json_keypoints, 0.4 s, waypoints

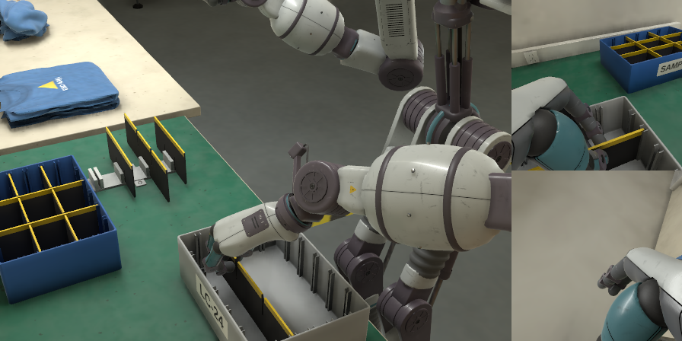R 439 -478 381, 91 42 6, 42 -91 0, 119, tips 21 -14 152, 30 130 154, 6 130 155. L 527 146 80, -4 -45 -89, -100 7 1, 0, tips 23 -49 151, 30 -69 152, 7 -68 149. Camera 888 953 812, -38 -76 -53, -89 45 0
{"right": {"points": [329.8, -527.4, 373.7, 409.7, -414.3, 381.1, 467.6, -540.7, 380.5], "thumb": [21.3, -13.6, 151.9], "index": [29.9, 129.6, 153.6], "middle": [5.8, 130.3, 154.5]}, "left": {"points": [531.7, 200.0, 186.9, 516.6, 146.6, 80.0, 536.5, 145.2, 79.7], "thumb": [23.2, -48.6, 151.3], "index": [30.3, -69.2, 152.0], "middle": [6.8, -67.9, 149.0]}}

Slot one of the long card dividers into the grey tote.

{"right": {"points": [329.7, -527.4, 373.8, 409.7, -414.3, 381.2, 467.6, -540.7, 380.7], "thumb": [21.2, -13.5, 151.9]}, "left": {"points": [531.5, 199.9, 198.9, 513.4, 146.8, 92.1, 539.3, 145.0, 91.7], "thumb": [23.1, -44.6, 151.4], "index": [30.2, -73.3, 152.1], "middle": [6.8, -72.0, 149.1]}}
